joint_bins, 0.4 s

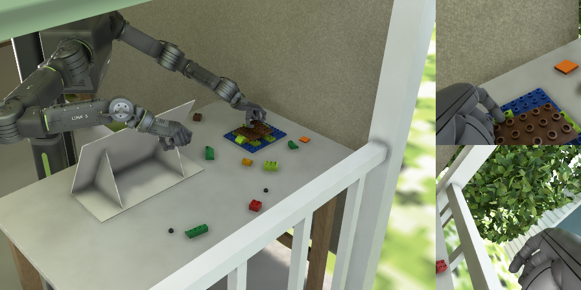R joints 104 114 -103 129 64 -39 25, 418 -442 273, 34 0 -94, 94 0 34, 15, tips 14 20 91, 14 59 91, 5 37 62, -8 34 55, -17 33 50. L joints 54 11 -67 61 12 -67 106, 670 66 44, 26 -27 -93, -73 -69 0, 26, tips 13 -13 91, 13 -68 92, 5 -38 53, -8 -36 47, -18 -35 43. Torso joints 764. Base. Camera 546 -1660 1077, -1 84 -55, 100 2 0

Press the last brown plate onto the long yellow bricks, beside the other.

128 128 128 128 128 128 128 48 128 128 128 128 128 128 128 128 128 128 128 128 128 128 128 121 139 123 142 115 149 153 36 128 128 128 128 128 128 128 128 128 128 128 128 128 128 128 128 128 128 128
